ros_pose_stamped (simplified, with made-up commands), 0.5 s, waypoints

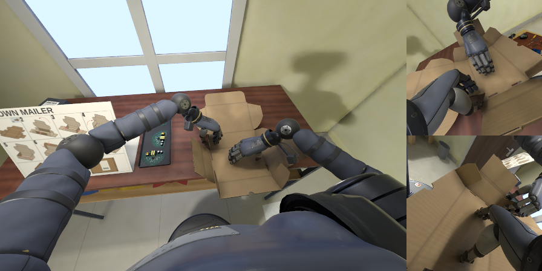R 337 -275 835, 2 3 -100, 16 99 3, 96, tips 15 -12 122, 21 106 124, 4 107 125, -12 107 122, -28 104 102. L 437 -146 886, -21 3 -98, 14 99 0, 26, tips 15 -26 124, 21 -67 125, 4 -67 125, -12 -67 121, -27 -71 109. Base. Head -16 54. Camera 116 -20 1409, 57 -16 -81, -28 -96 0
right_pose: {position: {x: 0.3371, y: -0.2749, z: 0.8347}, orientation: {x: 0.083, y: 0.996, z: 0.014, w: 0.011}}
right_gripper: {position: 0.0960}
right_thumb: {thumb_x: 0.0155, thumb_y: -0.0124, thumb_z: 0.1221}
right_index: {index_x: 0.0211, index_y: 0.1058, index_z: 0.1241}
right_middle: {middle_x: 0.0039, middle_y: 0.1066, middle_z: 0.1250}
right_ring: {ring_x: -0.0124, ring_y: 0.1067, ring_z: 0.1218}
right_little: {little_x: -0.0281, little_y: 0.1045, little_z: 0.1021}
left_pose: {position: {x: 0.4371, y: -0.1458, z: 0.8864}, orientation: {x: -0.069, y: -0.992, z: -0.007, w: 0.104}}
left_gripper: {position: 0.0256}
left_thumb: {thumb_x: 0.0151, thumb_y: -0.0264, thumb_z: 0.1244}
left_index: {index_x: 0.0210, index_y: -0.0669, index_z: 0.1253}
left_middle: {middle_x: 0.0044, middle_y: -0.0671, middle_z: 0.1251}
left_ring: {ring_x: -0.0123, ring_y: -0.0672, ring_z: 0.1215}
left_little: {little_x: -0.0275, little_y: -0.0707, little_z: 0.1095}
base: {forward: 0.0000, left: 0.0000, turn_left: 0.000}
head: {pan: -0.281, tilt: 0.944}

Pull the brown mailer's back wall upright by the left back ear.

right_pose: {position: {x: 0.3363, y: -0.2760, z: 0.8185}, orientation: {x: 0.088, y: 0.996, z: 0.000, w: 0.000}}
right_thumb: {thumb_x: 0.0183, thumb_y: -0.0083, thumb_z: 0.1231}
right_index: {index_x: 0.0217, index_y: 0.1064, index_z: 0.1238}
right_middle: {middle_x: 0.0000, middle_y: 0.1096, middle_z: 0.1264}
right_ring: {ring_x: -0.0124, ring_y: 0.1069, ring_z: 0.1218}
right_little: {little_x: -0.0280, little_y: 0.1048, little_z: 0.1020}
left_pose: {position: {x: 0.4344, y: -0.1489, z: 0.8703}, orientation: {x: -0.069, y: -0.992, z: -0.007, w: 0.105}}
left_gripper: {position: 0.0090}
left_thumb: {thumb_x: 0.0152, thumb_y: -0.0341, thumb_z: 0.1244}
left_index: {index_x: 0.0210, index_y: -0.0572, index_z: 0.1254}
left_middle: {middle_x: 0.0044, middle_y: -0.0572, middle_z: 0.1252}
left_ring: {ring_x: -0.0123, ring_y: -0.0574, ring_z: 0.1215}
left_little: {little_x: -0.0276, little_y: -0.0598, little_z: 0.1095}
base: {forward: 0.0000, left: 0.0001, turn_left: 0.000}
